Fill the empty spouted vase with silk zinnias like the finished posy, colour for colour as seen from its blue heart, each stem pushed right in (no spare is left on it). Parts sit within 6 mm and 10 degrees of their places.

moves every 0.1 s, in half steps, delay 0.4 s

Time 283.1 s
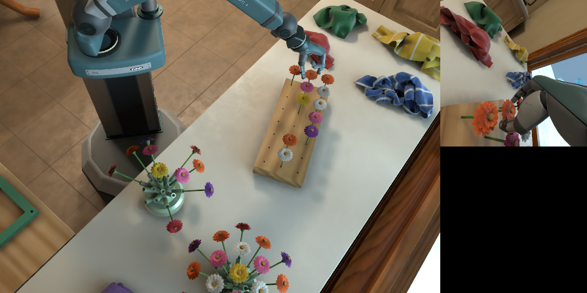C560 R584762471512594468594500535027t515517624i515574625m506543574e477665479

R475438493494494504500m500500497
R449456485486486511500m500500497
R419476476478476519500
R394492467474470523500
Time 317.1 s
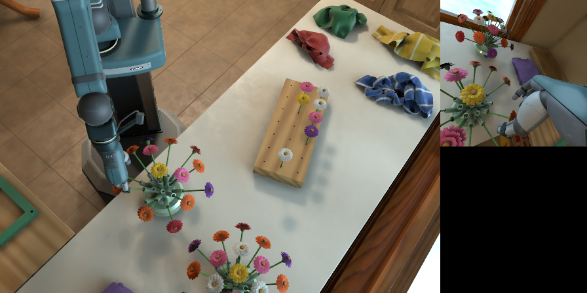C560 R448739365505597524513523404039t515509624i515584625m506543574e417636453

R627498554492464498500
R626502556492464498500
R625508558494466499500
R624510560494466499500
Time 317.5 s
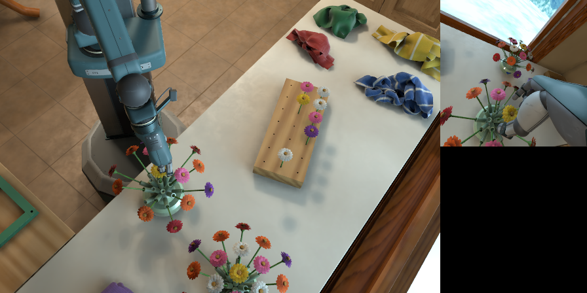C560 R472735374498598519538518409039t515509624i515584625m506543574e423635457

R622512561493466497500
R622514561493468497500
R621518563495468497500
R621520563495470497500
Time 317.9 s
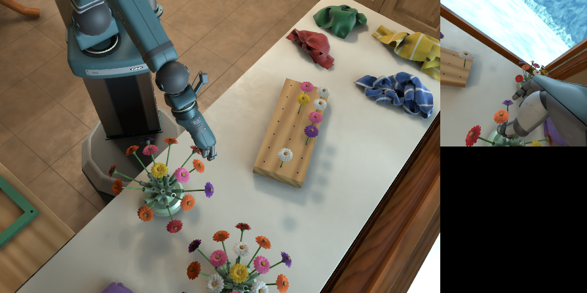C560 R497735385494599513560513421039t515509624i515584625m506543574e431637457

R619520562493470497500
R617520561493472497500
R616522563493472497500
R616524563493474497500
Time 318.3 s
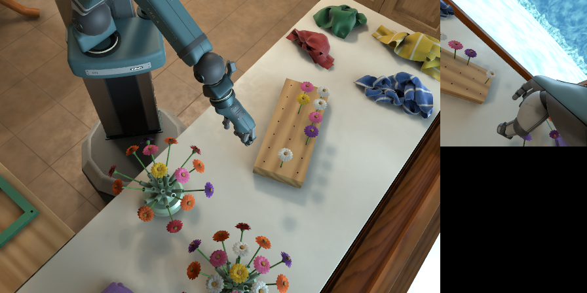C560 R522738397493600506578510438039t515509624i515584625m506543574e442642457

R616526563493474497500
R615528562494476495500
R613530561494478495500
R609532559495478496500
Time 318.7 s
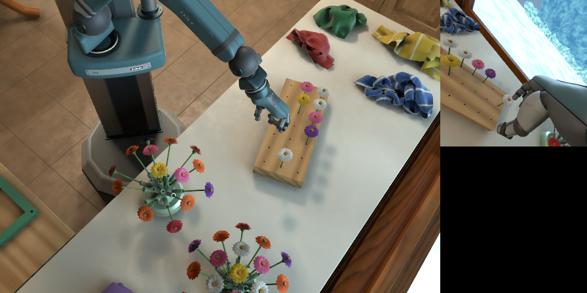C560 R546742408494600499589506455039t515509624i515584625m506543574e455650458

R592536549495482497500
R564538534497488497500
R534530518497494497500
R514514509
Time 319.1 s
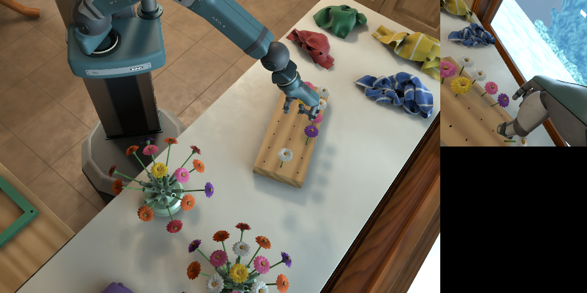C560 R570748420496600494596502471039t515509624i515584625m506543574e469662459

hold
hold
hold
R500516500t500504500i500495500
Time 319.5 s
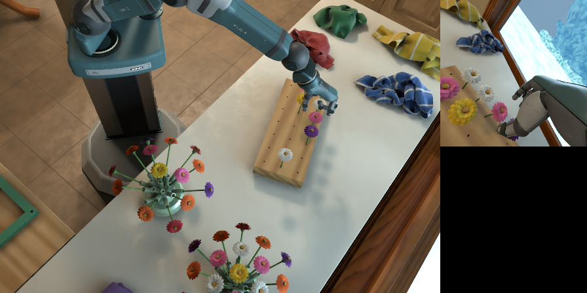C560 R581754426498600491598500478039t515509624i515584625m506543574e476670460

R500532500
R501538498t500504500i500495500
R501530498t500504500i500495500
R498518499i500495500
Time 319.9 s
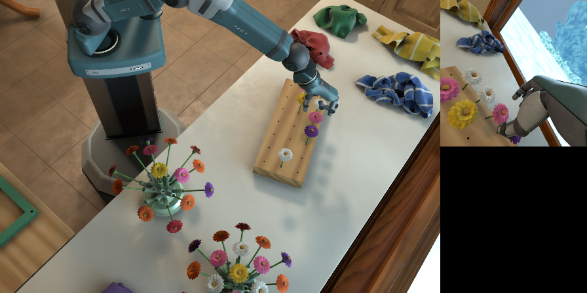C560 R582756426498600491598500478038t515510624i515583625m506543574e476670460

Rt500504500i500495500
Rt500504500i500495500
Rt501504500i500495500
Rt501500500i500499500
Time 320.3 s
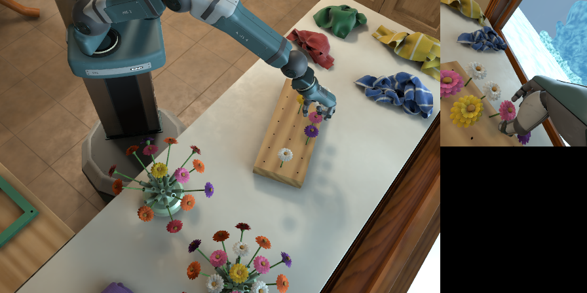C560 R582762426498600491598500478030t515515624i515576625m506543574e477673460

R500496500t500504499i500495499m500500499
R500482500t500505499m500500497
R500464500t500506499i501494499
R497440501m500500497
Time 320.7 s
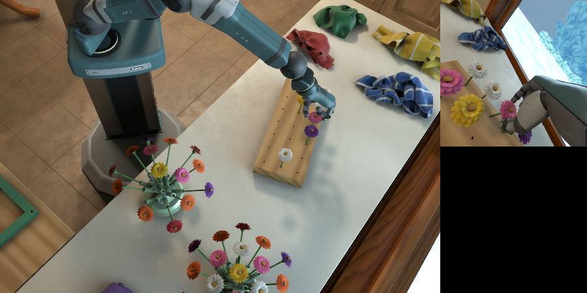C560 R582762426498600491598500478026t515517625i515573626m506543574e477673460

R494428499502502501500m500500497
R474428486504508500500m500500497
R448440469506516501500m500500497
R421452452509522500500
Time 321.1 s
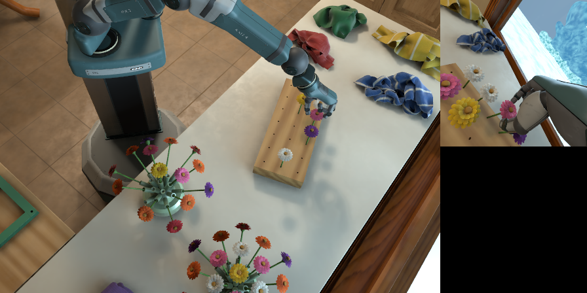C560 R582755426498600491598500478025t515518624i515572625m506543571e476670460

R403462438510530498500
R397468428510532498500
R397470423510534498500
R398472420511534496500
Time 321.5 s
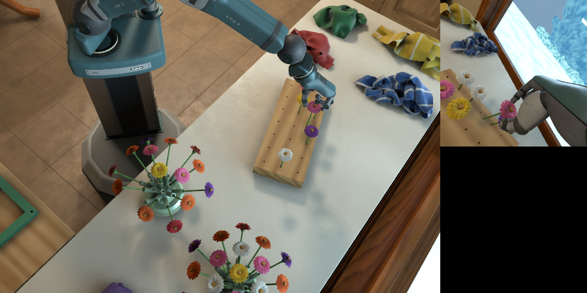C560 R572742421498600496595501468024t515519624i516572625m506544567e467659460

R398472415509536495500
R399474414509536495500
R400476412508534497500
R400476412506534496500
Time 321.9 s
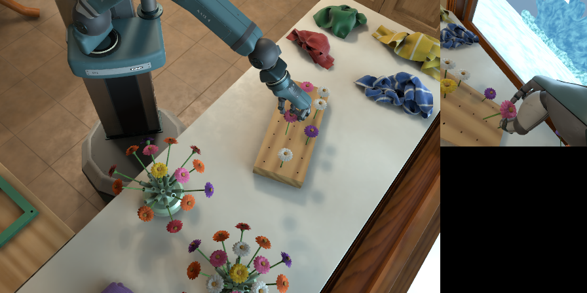C560 R551736406501600503584501446024t515519624i516571625m506543567e453648457

R399478414507536494500
R396480415507536494500
R396480415508536497500
R394482416508536497500
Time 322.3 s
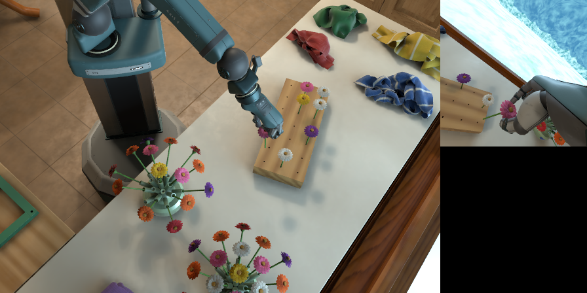C560 R530730389506599508568502426024t515519624i516571625m506543567e442643455

R392484419508536497500
R387490426510536498500
R382496432512536499500
R378502439513536501500
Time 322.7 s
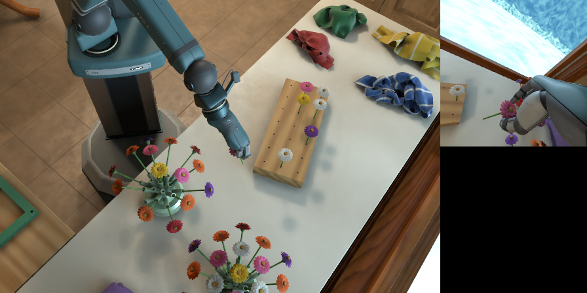C560 R509726372512599511546504411023t515519624i516571625m506543567e434640453

R375508451514534502500
R372518463518532504500
R370526475520532505500
R373534488522530506500
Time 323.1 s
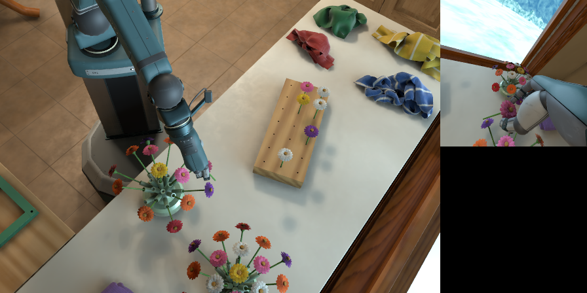C560 R486725359517597515521512403023t515519624i516571625m506543567e427639450

R381536496522528506500
R403532499520522505500
R431524501514516504500
R462514502508508502500
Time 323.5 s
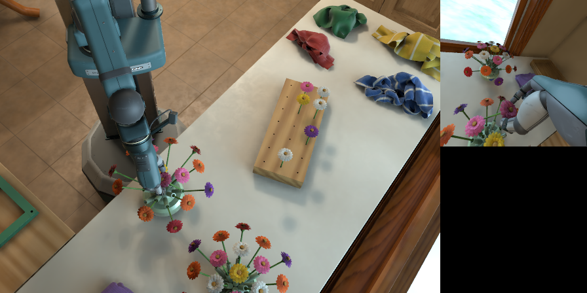C560 R460730354519595524497525403023t515519624i516571625m506543567e420639446

hold
hold
hold
hold
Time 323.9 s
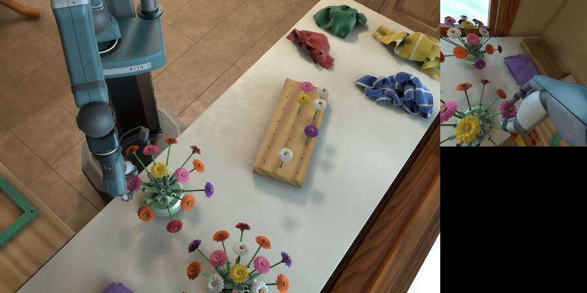C560 R446735354521592532484535408023t515519624i516571625m506543567e417640444

R502508501497496501500
R505516503497492501500
R506522505
R507524508
R509530509500498500500
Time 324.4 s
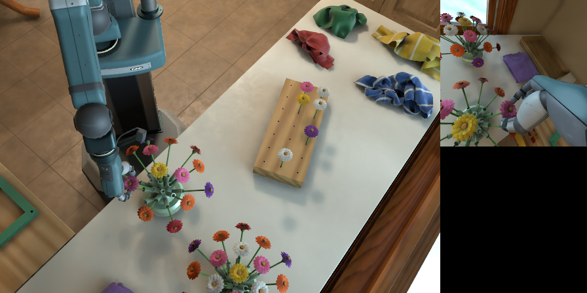C560 R445736354520593532485535407023t515519624i516571625m506543567e417640444

R511534510500496500500
R511534510
R511530510500498500500
R506516505
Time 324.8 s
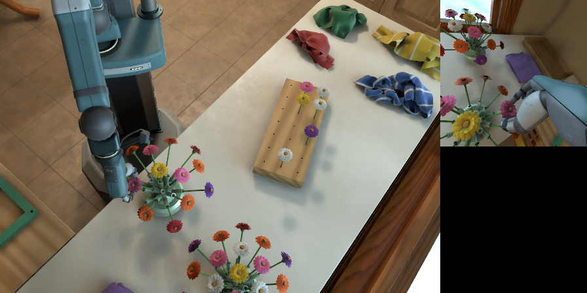C560 R447741356519593532488534407023t515519624i516571625m506543567e418641442

hold
hold
R499500502
R501502503t500501500i500499500
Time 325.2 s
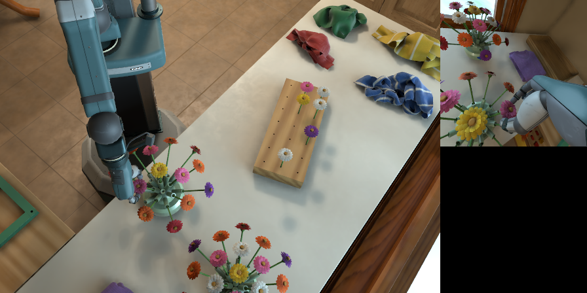C560 R449747358518593532490534407023t515519624i516571625m506543567e419642441

R500500500t500499500i500501500
Rt500497500i500503500
R498498499t500495500i500505500
R499492497t500489500i500512500m500500503
R493476492t500493500i500510500m500500505
R492462490m500500506
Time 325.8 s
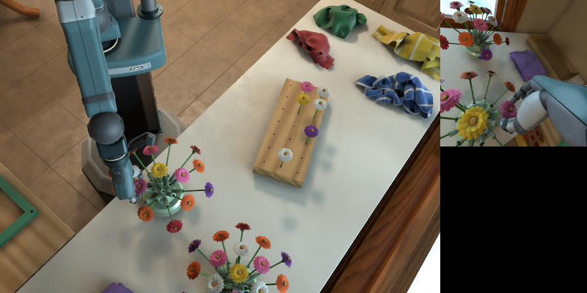C560 R449747358518593532489534407025t515518624i516572625m506543567e419642441

R510456502497494501500
R536460521495482502500m500500503
R567466542492466503500
R589474559491456505500
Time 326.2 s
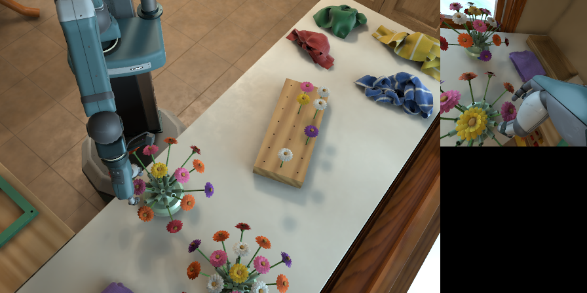C560 R448743357518593532489534407039t515510624i516583625m506543570e418641442

R603482568489450506500
R606490571488450503500
R608496572488450503500
R610500573488450503500
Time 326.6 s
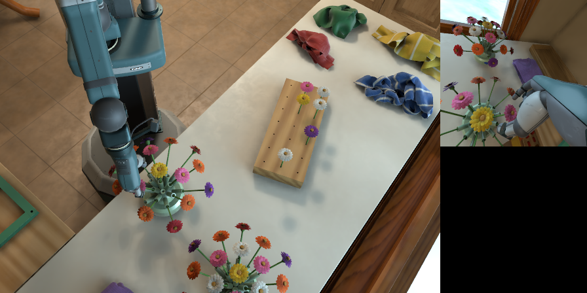C560 R457736362511595530505530405039t515509624i516584625m506543574e420638450

R609504575488450503500
R609506575486450502500
R608508576486450502500
R610510577486450502500
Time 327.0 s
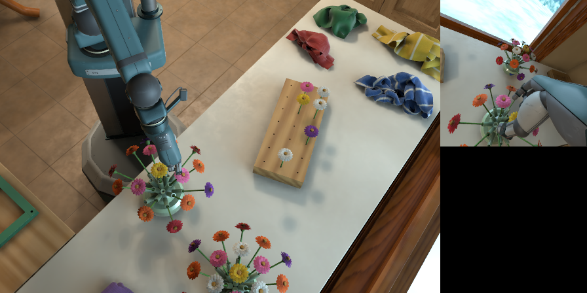C560 R478734376498597523539522410039t515509624i516584625m506543574e425636457

R610512577485452500500
R607514578485452500500
R605516577485454500500
R605516577486456498500
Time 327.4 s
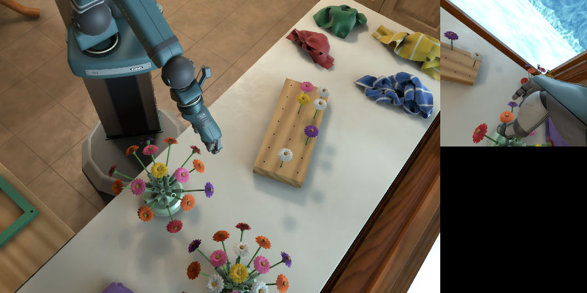C560 R499735390489599510568515429039t515509624i516584625m506543574e431636460

R605516577484456497500
R603516577484456497500
R603516577484458497500
R603518577484458497500
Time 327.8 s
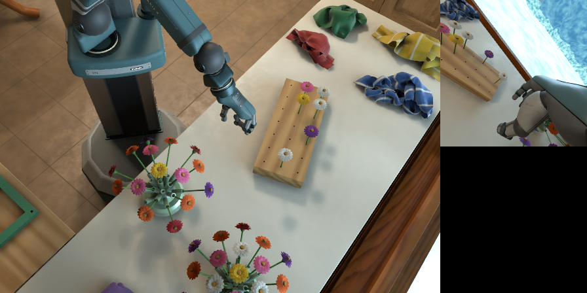C560 R520738405487599495589509455039t515509624i516584625m506543574e439639462

R601520577483460494500
R601520577483462494500
R602520576483462494500
R602520576483464494500
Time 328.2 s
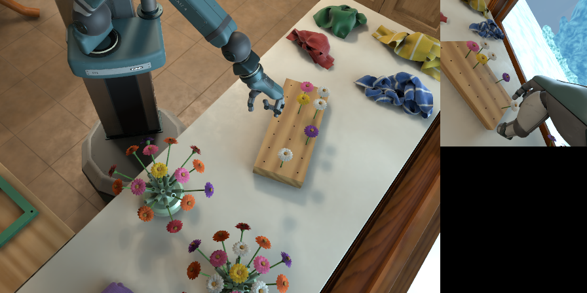C560 R542741419492598480599504484039t515509624i516584625m506543574e450644464

R600522575483466494500
R598524574482466492500
R595528570482468492500
R588530567484472492500
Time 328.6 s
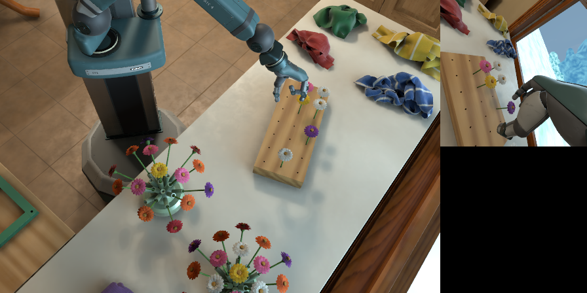C560 R563745434503594467599501511039t515509624i516584625m506543574e462651468

R565532550489478495500
R540532532493486497500
R519520516497494497500
hold
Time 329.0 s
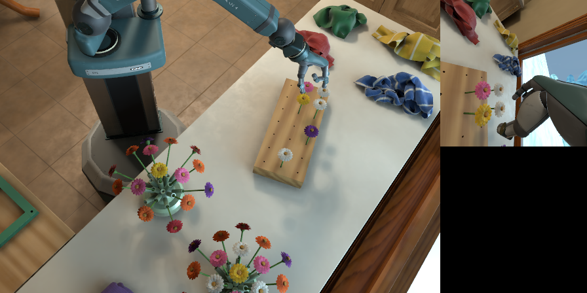C560 R584750448516589457594500535039t515509624i516584625m506543574e473662472

R501500503
hold
R500504500t500505500i499495500
R500516500
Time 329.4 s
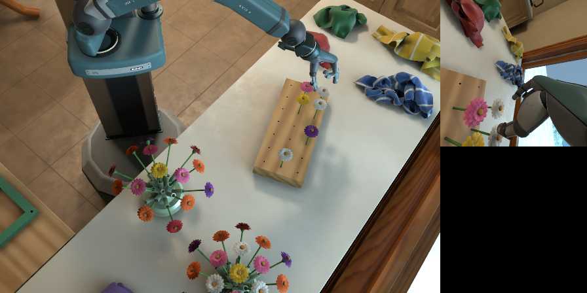C560 R591755453521587455591500542039t515509624i516584625m506543574e477667473

R500530500t500505500i500495500
R501536498t500504500i500495500
R501532498t500504500i500495500
R500518500t500504500i500495500
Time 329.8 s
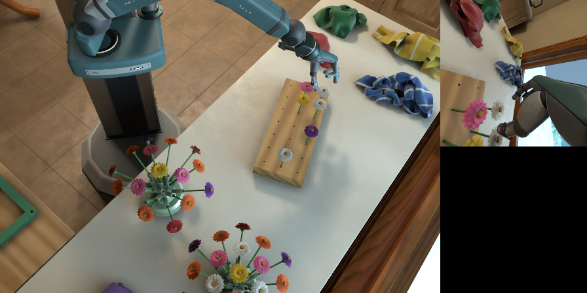C560 R591755453521587455591500542036t515511624i515582625m506543574e478668473

Rt500504500i500495500
Rt501500500i500499500
Rt501504500i501496499m500500498
Ri501495499m500500497
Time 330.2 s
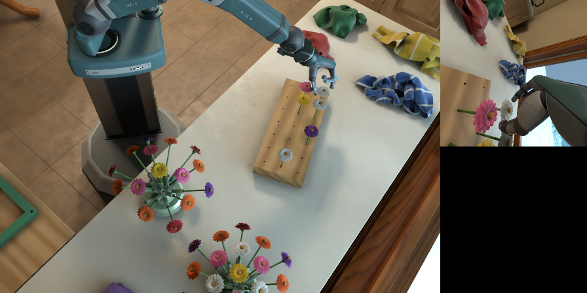C560 R592762453521587455591500542028t515516624i515576625m506543574e480671473

R498498499t500506500m500500497
R498482499m500500497
R500462500i500495500m500500497
R500440500m500500497
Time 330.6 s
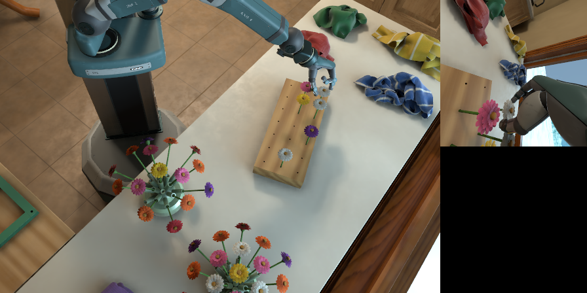C560 R592762453521587455591500542026t515517624i515574625m506543573e480671473

R496424500m500500497
R482412496497500497500
R465404490496498494500
R444404478493498492500t501507499i501494499m500501499
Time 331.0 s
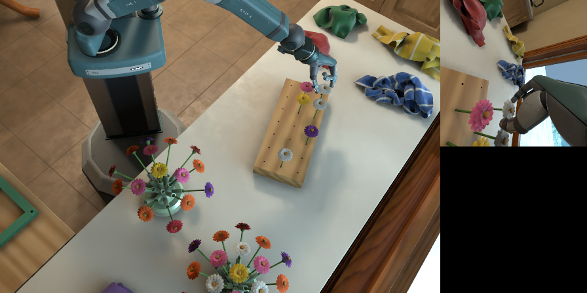C560 R592755453521587455591500542025t515518625i515573625m506543569e478668473

R428410469491498491500
R414428458488500492500
R405446449486500496500
R399466442487502500500
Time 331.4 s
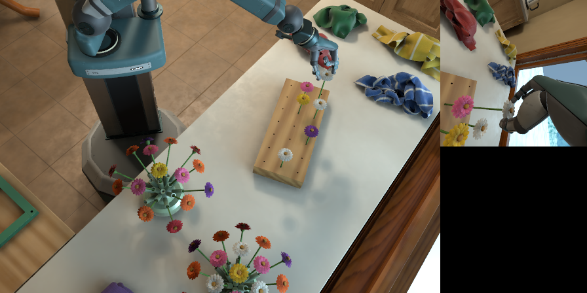C560 R585736451525584452590497543025t515519625i515573626m506544567e467655474

R394480438487504505500
R391494436488504508500
R390502438488506508500
R390508438490508508500
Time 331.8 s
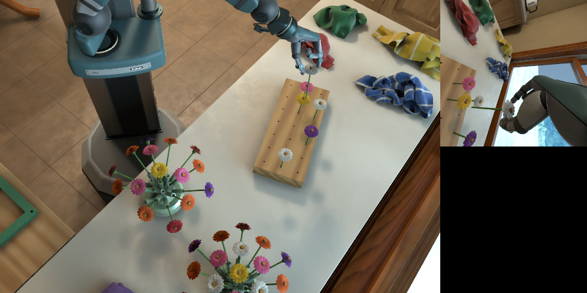C560 R566723442529578444590498543024t515519624i515572625m506544566e449641474

R391512436490508511500
R391514436490510511500
R391518436492510512500
R392520434492512512500
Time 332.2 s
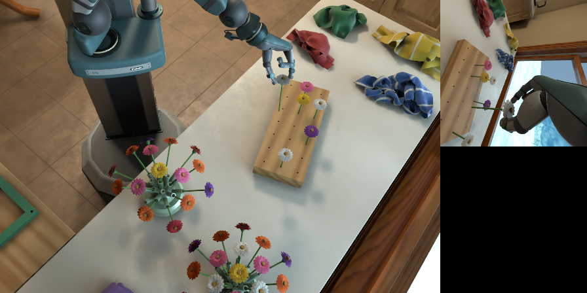C560 R543723430523574437592505540024t515520624i515572625m506544566e434635474

R392520433493514510500
R392520433493514510500
R391522430492516512500
R394524429493516510500
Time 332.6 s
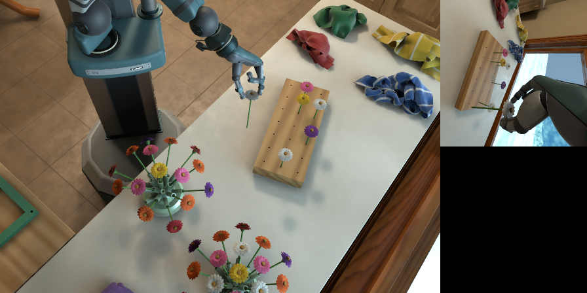C560 R520726417513571431593514533023t516520624i515572625m506544566e423632475

R395524427493518510500
R397524428495518511500
R402522430495518511500
R423518442496514509500
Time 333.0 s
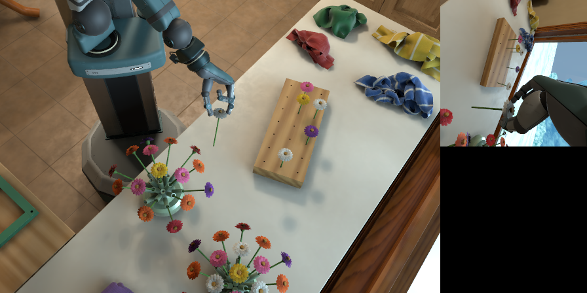C560 R498730404501568427595522522023t516520624i515572625m506544566e417630476

R445512457497510505500
R468506474498506504500
hold
R495502496
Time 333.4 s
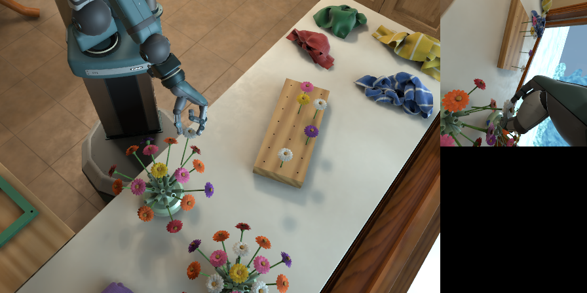C560 R479734392488565425595529510023t516520624i515572625m506544566e415630475

hold
hold
hold
R498500499
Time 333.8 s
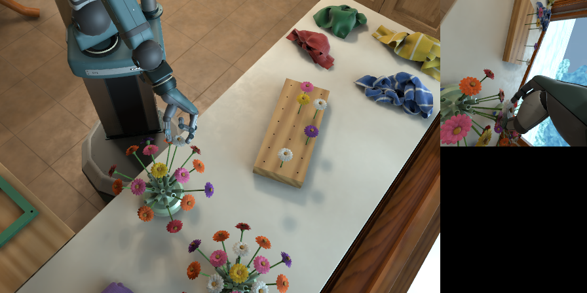C560 R475735389485564425595530507023t516520624i515572625m506544566e415631474

R499500497
hold
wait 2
R496506498500502500500
R495514496499502497500
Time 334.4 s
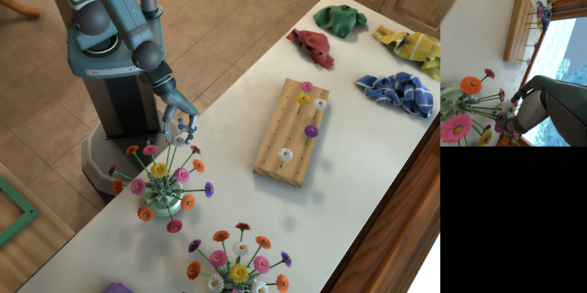C560 R475735388485564425595530507023t516520624i515572625m506544566e416631474

R496522494
R495524491500502500500
R493530490500504500500
R492534490
R492534488500504500500
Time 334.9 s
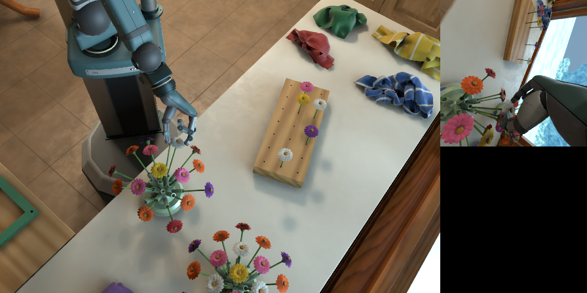C560 R475737388485564425595530506023t516520624i515572625m506544566e417631472

R492528488
R494518493
hold
hold
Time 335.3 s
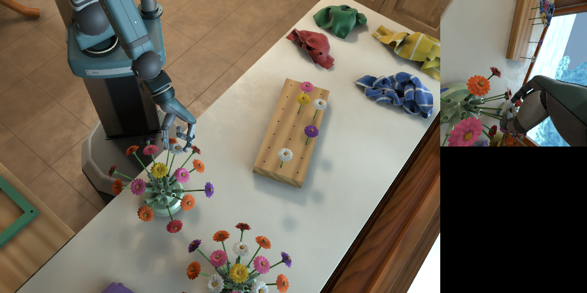C560 R473744386483564425595530504023t516520624i515572625m506544566e421633466

hold
hold
Rt500504499i500496499
R498502499t500501500i500499500
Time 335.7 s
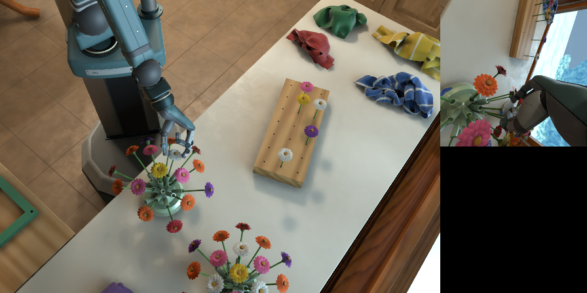C560 R472747384482564426595530503023t516520624i515572625m506544566e422633464

R498500499t500499500i500501500
R500498500t500497500i500503500
R502496501t500495500i500505500
R503492503t500489500i500512500m500499504
R506478507500498500500t500492500i500509500m500499505
R513464515500496500500m500500506
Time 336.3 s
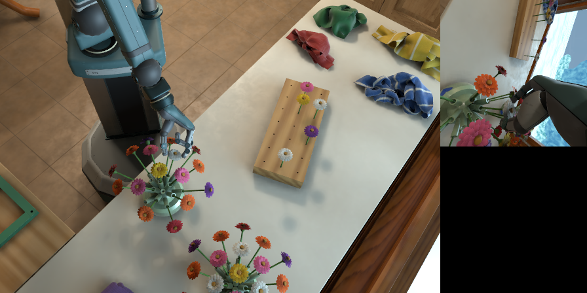C560 R472747384482564426595530503026t515518624i515574625m506544566e422633464

R535462525501492498500m500500504
R558470536502488496500m500500503
R584484543505484494500
R600496551506484492500
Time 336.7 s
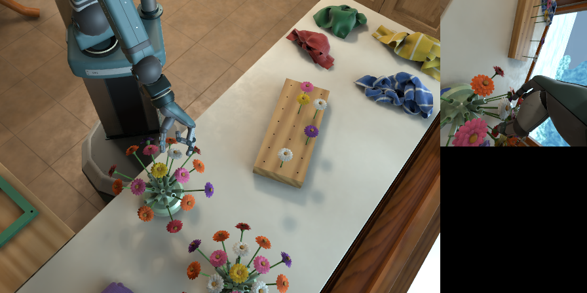C560 R474743386483564425595530504039t515510624i515584625m506543571e420632468

R607504554506484492500
R611508556506484492500
R611510556508486493500
R613510557509486491500
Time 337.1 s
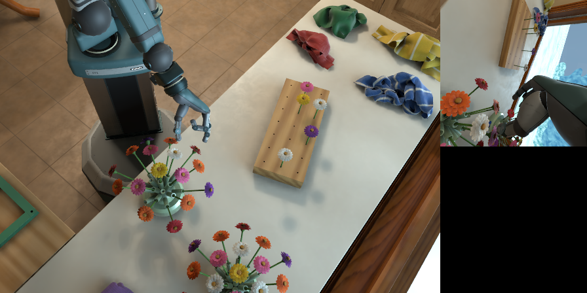C560 R490739394493567426596526514040t515509624i515584625m506543574e421632470

R613512557509488491500
R610512558508488493500
R610512558508488493500
R612512558508490493500
